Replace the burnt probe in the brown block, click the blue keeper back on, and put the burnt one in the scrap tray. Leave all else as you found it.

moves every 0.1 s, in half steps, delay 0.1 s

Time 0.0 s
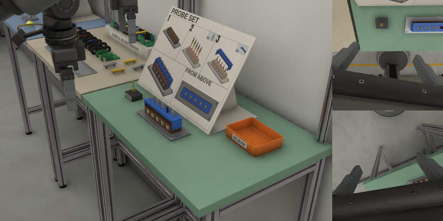C528 R445603450500600500468500595110e469518396 L469599547500600500532500405110e410517562

hold
B505500500
B518500500
B533500499
B543500499
B542500499
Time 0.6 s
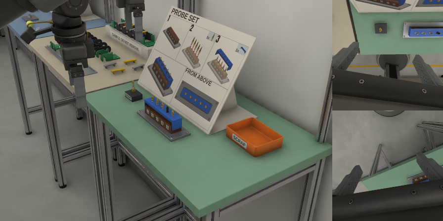C528 R455602454500600500468500595110e480518399 L480599550500600500532500405110e421517566

B531500499
B516500499
hold
hold
hold
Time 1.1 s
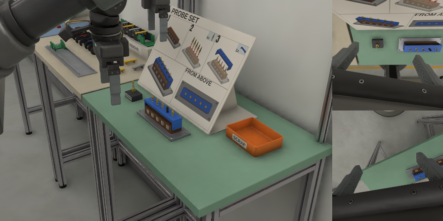C528 R465603457500600500468500595110e487517402 L490600553499600500532500405110e428516570

hold
hold
hold
hold
hold
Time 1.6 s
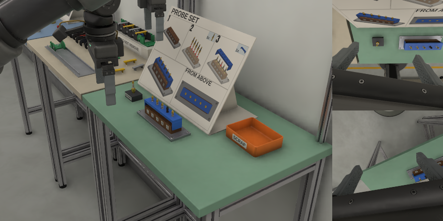C528 R466603457499600500468500595110e488518402 L490601553499600500532500405110e430517568

hold
hold
L504506496500504500500
L510514490499512501495
L508520477500522500500
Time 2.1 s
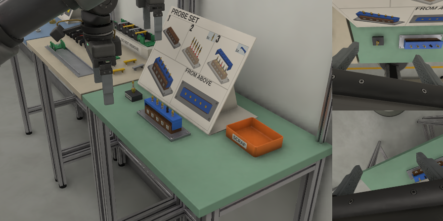C528 R464603457500600500468500595110e488518402 L489601552500600500528500404110e430518568

L502522466500530500491
L500526459500536500500
L503528456500538500495
L507532457500538500500
L509532459500538500496
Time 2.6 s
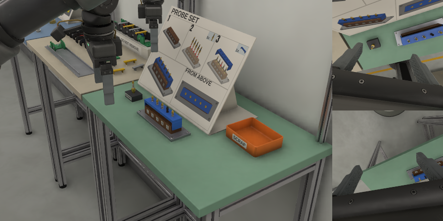C528 R464602456500600500468500595110e488518402 L490607542500600500498500400096e434520564

L507532457500540500500
L506530456500540500496e519506474
L506530456500538500500e519506471
L506528459500538497496
L507530457499538499500
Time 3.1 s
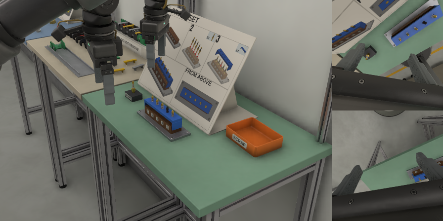C528 R464603456500600500468500595110e488518402 L492616531500600500463500407084e440523557

L507530457500540500495
L506532456500538500500
L506532456500538500496
L504530457500538500500
L506530459500538500496
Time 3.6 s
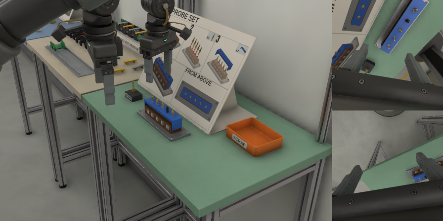C528 R464603456500600500468500595110e488518402 L494624519500600500434500425075e445527549

L506530459499538499500e516510466
L506526464499534499500
L503518470501526499500
L501512482501516499500
hold
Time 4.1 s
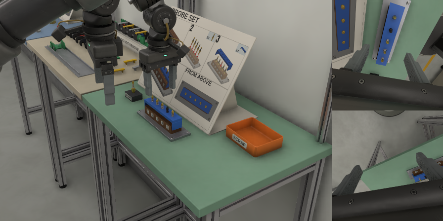C528 R464603456500600500468500595110e488518402 L495630511500600501416501445071e448529542

L500502500
L500500500
hold
hold
L500514500500500500492e506518505
L501532501500500500479e510534510
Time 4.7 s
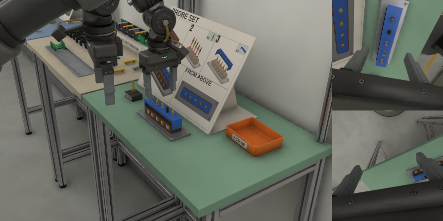C528 R464603456500600500468500595110e488518402 L495630511501600500416501446071e449530542

L504556501e516552507
L506570503e518556498
L503564500e514550500
L501542499e509536503
L499520499500502500500e504522504
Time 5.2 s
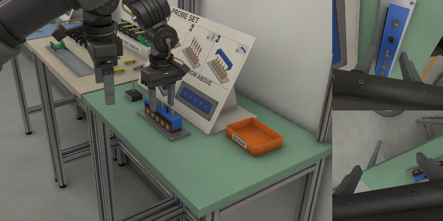C528 R464603457500600500468500595110e488518402 L496644511500600500416500446050e452543543

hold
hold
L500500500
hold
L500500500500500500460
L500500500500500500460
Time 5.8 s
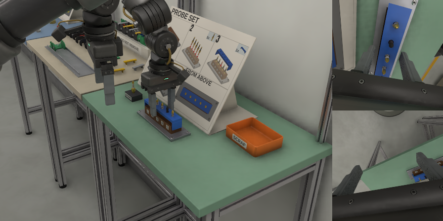C528 R464603456500600500468500595110e488518402 L496646511500600500415500447050e453544543

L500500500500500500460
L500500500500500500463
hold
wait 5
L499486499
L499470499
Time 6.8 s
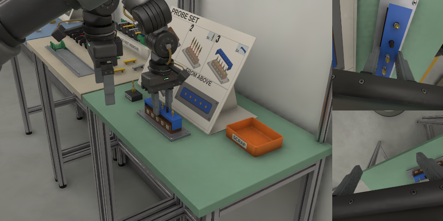C528 R464603457500600500468500595110e488518402 L496646511500600500415500447031e453544543

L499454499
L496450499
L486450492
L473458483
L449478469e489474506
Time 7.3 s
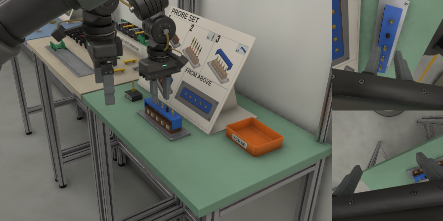C528 R464603456500600500468500595110e488518402 L493634509500600500416500447014e450535545

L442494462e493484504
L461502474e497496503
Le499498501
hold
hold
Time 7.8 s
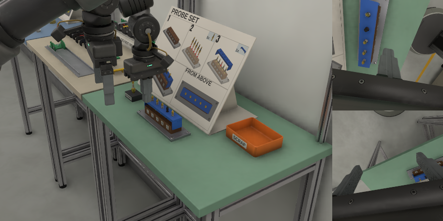C528 R464603456500600500468500595110e488518402 L485633504500600500415500447000e449533545

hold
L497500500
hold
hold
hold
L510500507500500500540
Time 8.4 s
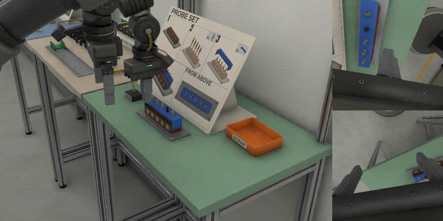C528 R464603456500600500468500595110e488518402 L485633504500600500415500447000e449533545

L522500515500500500540
L532502522500500500540
L538504524500500500540
L538512524500500500529
L535522521
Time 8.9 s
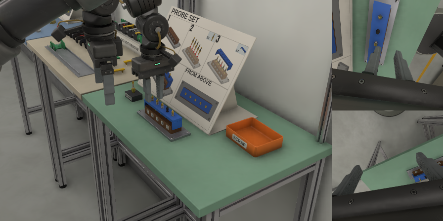C528 R464603456500600500468500595110e488518402 L492634509500600500416500446042e450536545

L522538512
L509552505
L501550501
L500534500
L500518500
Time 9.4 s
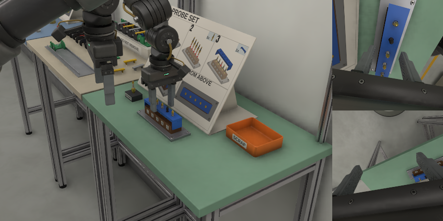C528 R464603457500600500468500595110e488518402 L496644511500600500416500446049e453544544

hold
hold
hold
L500498500500500500460
L500500500500500500460
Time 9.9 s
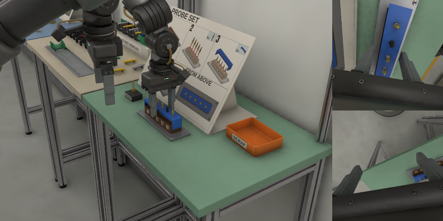C528 R464603456500600500468500595110e488518402 L496646511500600500416500447044e453545544

L500500500500500500460
L500500500500500500468
hold
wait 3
L500486500e497484497
L500472500
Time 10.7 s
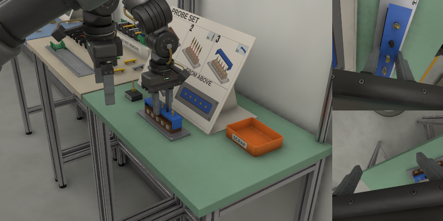C528 R464603456500600500468500595110e488518402 L496646511500600500416500446031e452544543

L499458501
L496450499
L486450492
L471458481
L449478466
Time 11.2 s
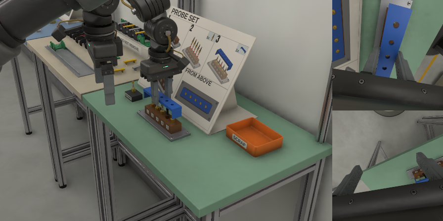C528 R464603457500600500468500595110e488518402 L494635510500600500416500446031e450535545

L435498456e494486503
L441534461e504512498
L457560473e513536495
L477578487e517554497
L493574496e515552495
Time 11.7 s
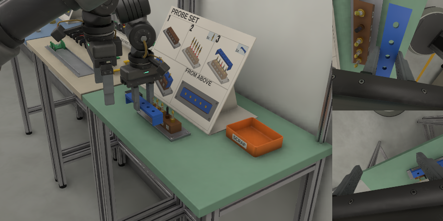C528 R464602456500600500468500595110e488518402 L481641502500600500416500446031e451540544

L499556499
L500532500
L500512500
hold
hold
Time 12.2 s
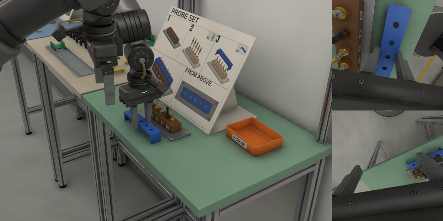C528 R464603456500600500468500595110e488518402 L481652501500600500416500447031e453546544

hold
L500500500500500500513
hold
hold
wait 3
R501502501500504500500 L500488500
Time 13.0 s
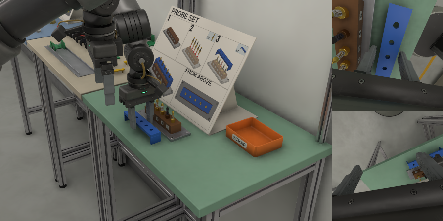C528 R464603456500600500468500595110e488518402 L481652501500600500415500447044e453546544

R503504506500512500491e493490504 L500472500
R506506511500522500500e488480507 L499446504
R510508515500530500484e486480512 L496430513
R510508515500536500500e493492513 L491432536
R512508517500538500493 L489448558
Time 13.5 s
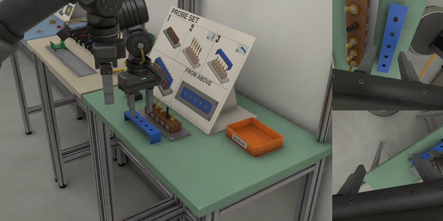C528 R466604459500600500488500599094e486515404 L480639504500600500415500447044e449537548

R516514524500538500500 L486470585
R524522533500538500493 L482490598e461484573
R534532548500538500500 L482502604e459492576
R543540562501540499493 L481504605e456496574
R548542566501538499500 L481506603e454502572
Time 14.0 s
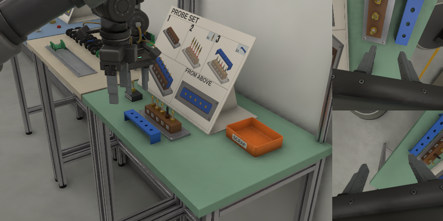C528 R473611469499600500524500597074e488521413 L476635529500600500415500447044e439533567

R546540565501538499493 L481504603e452520578
R544538561501538499500 L482504598
R545540564501540499493 L482504590
R545540564500540500500 L488502565e466514542
R546540562500540500493 L491502541e477512528
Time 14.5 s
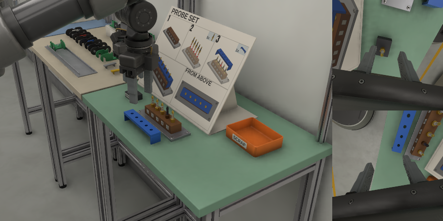C528 R485621486499600500556500583060e488532428 L471636552500600500415500447044e427536583

R546540562501538499500 L496502519
R544538561501538499494
R543536559501538499500
R539534555501534499500
R528526543500524497500
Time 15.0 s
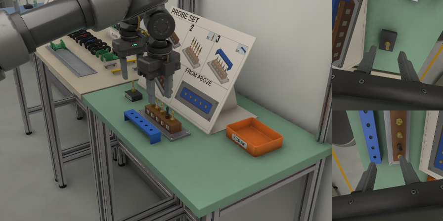C528 R496631501499600500580501560047e483543444 L471636555500600500415500447044e426537585

R518516528500516497500
R507508512501508499500
R503502503501502499497
hold
hold
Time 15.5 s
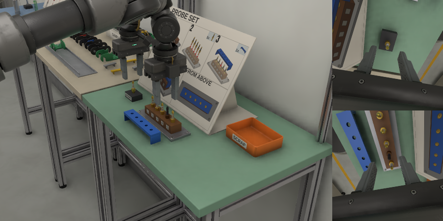C528 R499633505501600500584500554044e481546449 L471636554500600500415500447044e426537585

hold
hold
hold
hold
R503512500500500500489
R504526501500500500482
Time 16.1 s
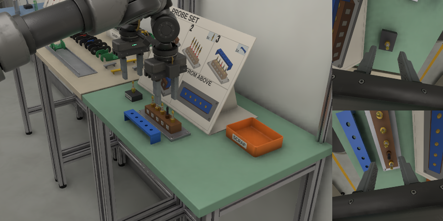C528 R499634505501600500584499554044e481546449 L471636554500600500415500447044e426537585

R503548503
R501560501
R500552500
R500534500
R499518499
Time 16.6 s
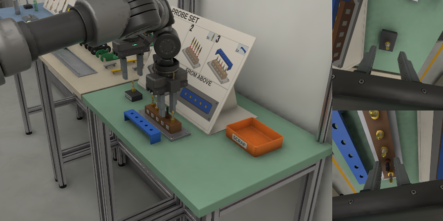C528 R499646505500600500584500554026e481554450 L471636555500600500415500447044e426537585

hold
R500500500
hold
hold
R500500500500500500474
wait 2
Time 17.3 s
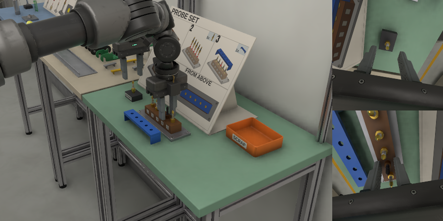C528 R499647505501600500584500554014e481555450 L471636555500600500415500447044e426537585

hold
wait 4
R500486500 L500510500500500500490
R500470500 L500522500500500500486
R499450499 L500530500
R500438497 L500534500500500500490
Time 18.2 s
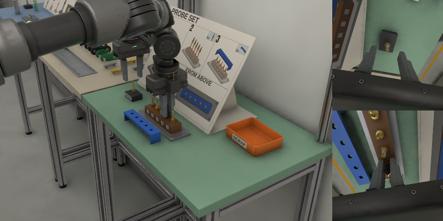C528 R499643506501600500584499554012e481551450 L471639555500600500415500447030e427540585

R507430493 L500534500
R515430484503502503500 L499534499
R536446468510510504500 L499530499
R555468453519520506500 L500524500
R573486440524524509500 L501512499
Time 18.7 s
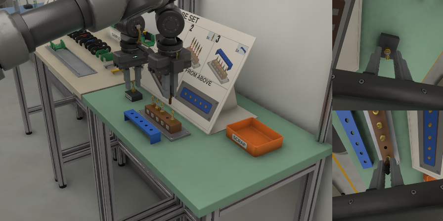C528 R504627501499600505587498550012e487542438 L471648555500600500415500447026e429546585

R583496438526524508500
R594498449526526508500
R601498465526526508500
R605498481526526508500
R610498491526526508500
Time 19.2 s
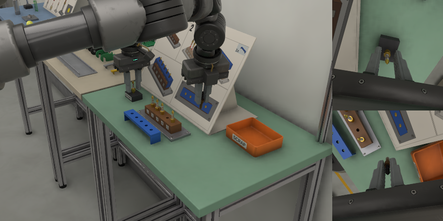C528 R528626488495596528596497528012e495548419 L471649554500600500415500447026e429546585

R614500495524524506500
R609504498521522506500e487544561
R593512500520522505500 L500500500
R574516503517518502500
R542526501511510500500
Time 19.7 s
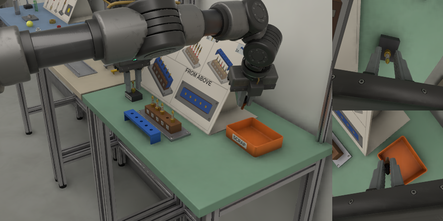C528 R554627487497588547600500507012e492561431 L471649555500600500415500447026e429546585

R518528501
R504520501
hold
hold
hold
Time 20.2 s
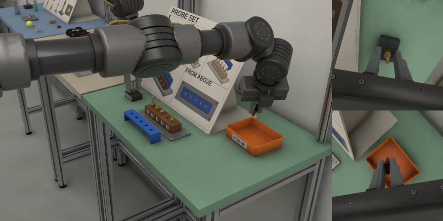C528 R558632487499586550600499504012e492566432 L471649555500600500415500447026e429546585

hold
L500500500500500500474
hold
hold
hold
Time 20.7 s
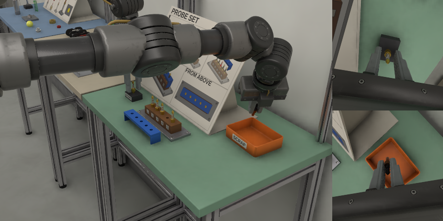C528 R558632487498587550600499504012e492566432 L471649555500600500415500447016e429546585

hold
hold
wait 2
L499490499
L499478499
L500462500
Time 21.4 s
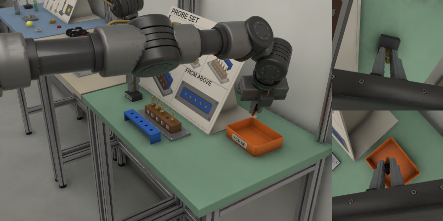C528 R558632487498587550600499504012e492566432 L471648555500600500415500447011e428545585

L501450499e490464499
L504436493e491452492
L509426481e497448483
L524432457e514456467
L539446432e535468448
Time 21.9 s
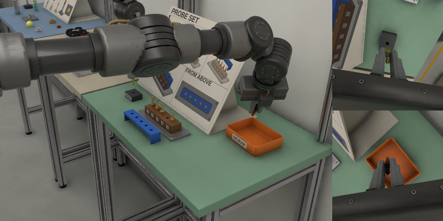C528 R558632487498587550600499504012e492566432 L472633552500600500415500447011e428534582

R501500499 L549470415e553482429
L556486405
L556498402
L556500402
L555500403
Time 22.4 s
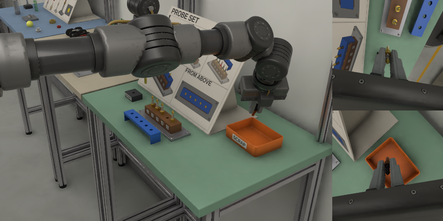C528 R558632487498587550600499504012e492566432 L486627529499600500416500447011e442533561

L553500405e545510408
L551504411e538510410
L544512424e531516420
L529532451
L515548475
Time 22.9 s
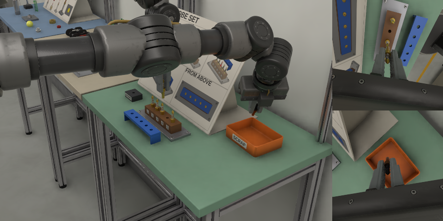C528 R558632487498587550600499504012e492566432 L498629507499600500415500447011e452537540

L504550493
L500538500
L499520501
hold
hold
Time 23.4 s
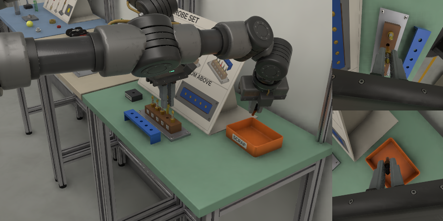C528 R558632487498587550600499504012e492566432 L499638505500600500415500447011e454543539

hold
hold
L500508500
L500516500
L500520500
L500518500
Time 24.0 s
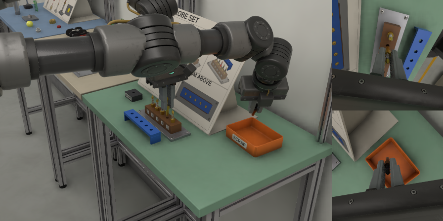C528 R558632487498587550600499504012e492566432 L499640505500600500415500447011e454545539

L500520500
L500524500
L500524500
L500520500
L499512501
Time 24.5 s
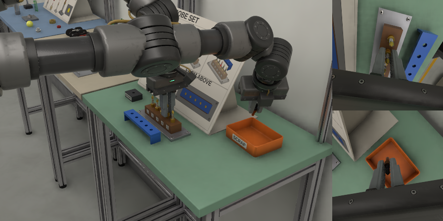C528 R558632487498587550600499504012e492566432 L500646505500600500415500447011e455549538

hold
L500502500
L500502500
hold
L500502500500500500515
hold
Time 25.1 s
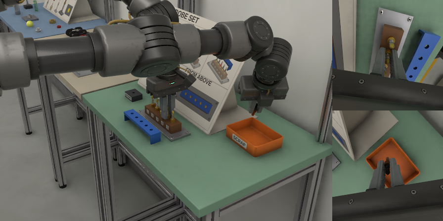C528 R558632487498587550600499504012e492566432 L499647505500600500415500447014e455550538

hold
hold
hold
hold
L500486500500500500503
L500470500500500500513
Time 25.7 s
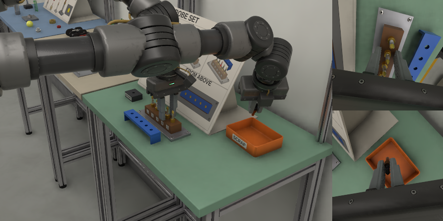C528 R558632487498587550600499504012e492566432 L499646505500600500415500447026e455549538

L497448500e492458503
L491434497500500500514e488450507
L476442494e485454516
L457464490500500500504e485468525
L436484489e486478533
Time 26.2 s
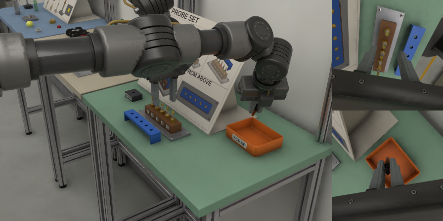C528 R558632487498587550600499504012e492566432 L495634504501600500415501447048e452539542

L425498487e487490534
L435518488e494504524
L453534489
L476538494
L489534498
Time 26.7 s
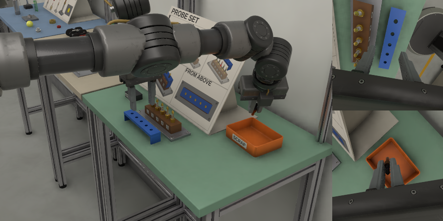C528 R558632487499587550600499504012e492566432 L481638501500600500416501447048e451541547

L497520500
hold
hold
hold
hold
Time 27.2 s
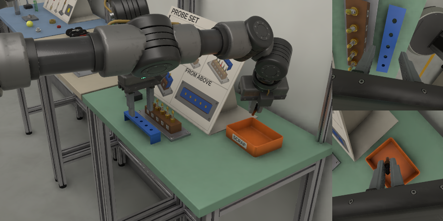C528 R558632487498587550600499504012e492566432 L480641502500600500416500447048e451543547

L500522500
L499542499
L499552499
L500546500
L499528501
